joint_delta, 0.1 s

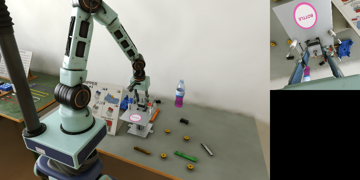R joints 9 14 -22 134 33 23 -58, 397 -159 187, 26 0 -97, 1 100 0, 41. Torso joints 372. Base. Camera -459 -486 743, 81 35 -46, 40 -92 0

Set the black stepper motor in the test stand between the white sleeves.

R509507509502515492485489 B500500500
